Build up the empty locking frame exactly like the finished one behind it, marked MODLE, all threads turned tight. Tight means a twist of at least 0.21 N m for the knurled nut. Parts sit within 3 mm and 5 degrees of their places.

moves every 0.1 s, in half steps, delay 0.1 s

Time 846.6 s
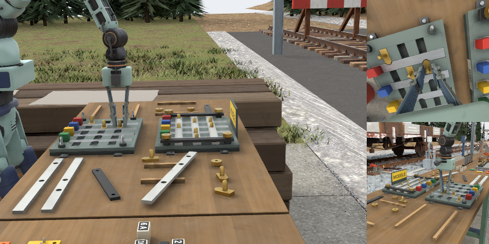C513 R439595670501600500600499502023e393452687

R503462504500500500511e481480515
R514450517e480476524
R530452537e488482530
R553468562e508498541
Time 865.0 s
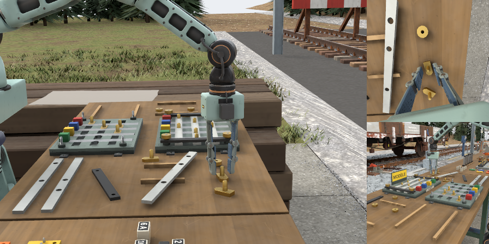C513 R519597548500600500598500520034e445483561

R500500500
R500498500500500500466
hold
hold
hold
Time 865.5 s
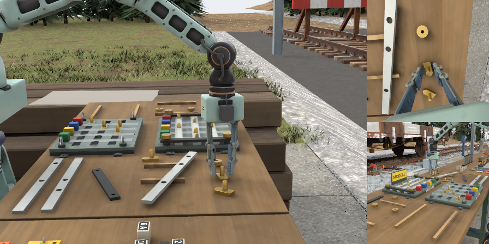C513 R519598548500600500598500520034e445483561

hold
hold
hold
hold
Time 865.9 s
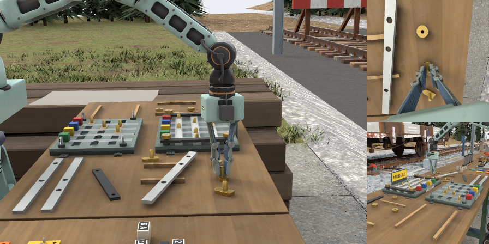C513 R519598548500600500598500520012e445483561

hold
hold
hold
hold
R502480501
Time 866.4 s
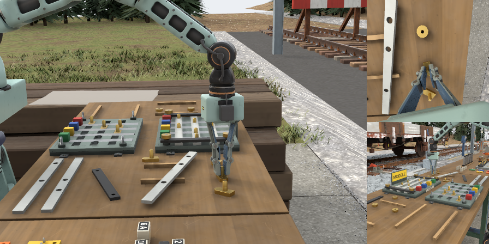C513 R519598548500600500598500520011e445483561

R499458502
R491434509
R479426523
R453440550499502502500
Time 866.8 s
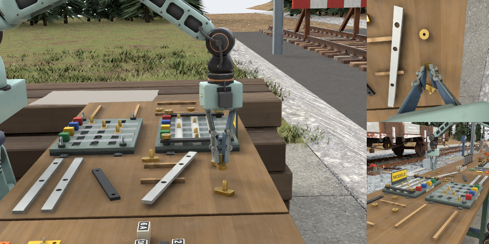C513 R517588550500600500598500520011e443477562

R427466572498504504500
R413486585498504504500e458428557
R409494589497504505500
R409498589497504505500
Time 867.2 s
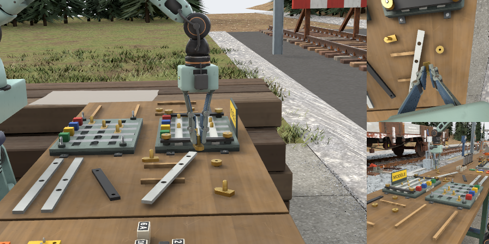C513 R501581566499600499598501517011e434460571

R411500589497506505500
R409500589497506505500
R410498590497506505500
R410498590497506505500
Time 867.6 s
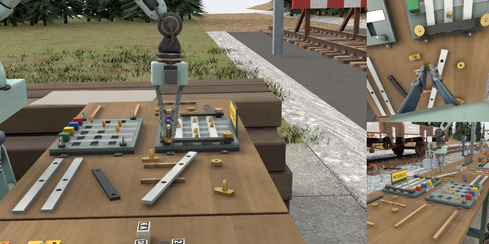C513 R481581585496600496599504514011e424450583

R408500591496506507500
R409500592497506505500
R409498592497506505500
R410498590497506505500
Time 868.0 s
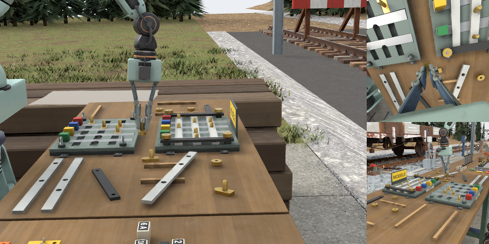C513 R462581605493599493599508509011e415444594

R409500592499506506500
R409500592499504506500e460492549
R410500590497504505500e460494549
R409500592497506505500e463498544
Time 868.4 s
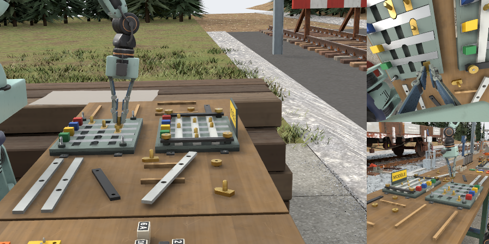C513 R442581624489599491599512505011e406441604

R408500591497506505500
R410502590
R415506586500502504500
R429516573
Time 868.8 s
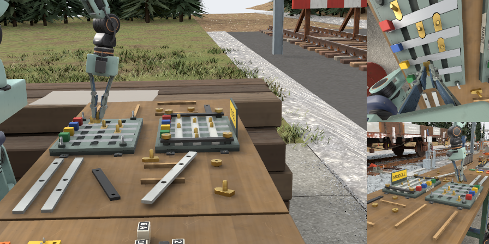C513 R422581644486598490599514502011e398441613

R446526555501502503500
R470530530
R491528509
R500516500
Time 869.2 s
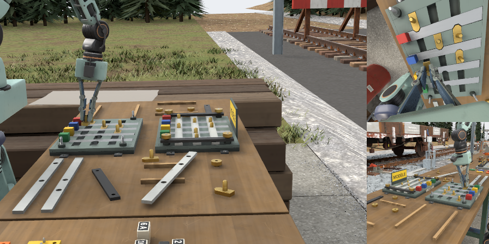C513 R412587653484598489599516500011e396444621

hold
hold
hold
hold
R496500498
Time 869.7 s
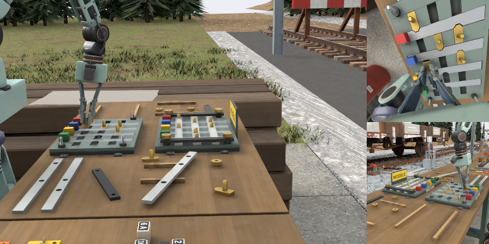C513 R412588653484598490599516501011e397446622

R493500496
R493504496
R496508498
R498512499
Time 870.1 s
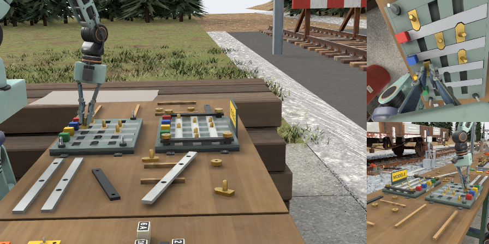C513 R411589652484598490599516501011e396445622

R498510499
R501510498
R501508498
R502506501
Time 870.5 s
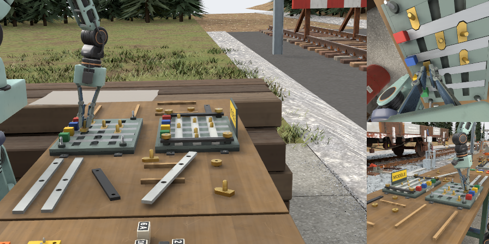C513 R411591652484598490599516501011e397447623

R501504503
R504504505501500498500
R503504504505500496500
R500506500507500490500
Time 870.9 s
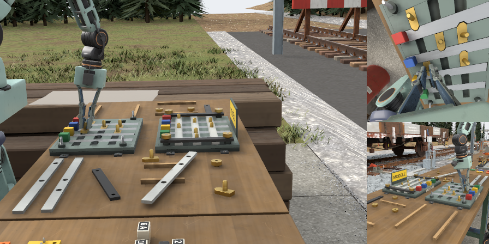C513 R411592653485598490599516501011e398448624

R498506499510500485500
R499506497510500485500
R497506496509500487500
R497508496508500489500
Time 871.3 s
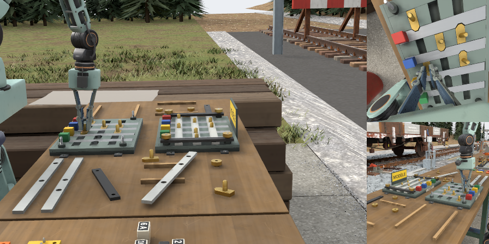C513 R410594652495600498600505501011e394445623

R499504497504500493500
hold
R500500500500500500500
hold
